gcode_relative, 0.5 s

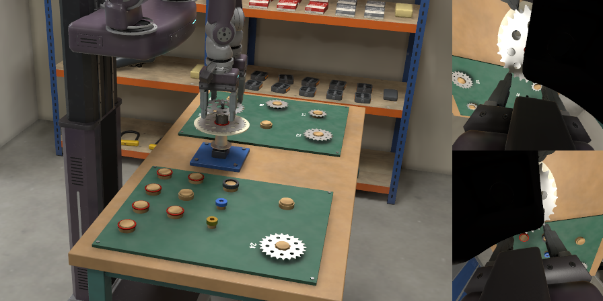R 295 -184 151, 1 2 -100, 100 5 1, 64. L 289 -60 154, -1 5 -100, -100 -5 0, 64. Base. Camera 667 -1740 793, -20 88 -42, 97 24 4

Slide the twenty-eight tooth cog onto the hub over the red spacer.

T1 G91 G1 X-0.1 Y0.0 Z-15.8 A0.0 B0.0 C0.0 S62.0
T2 G91 G1 X0.0 Y0.1 Z-15.0 A0.0 B0.0 C0.0 S61.6
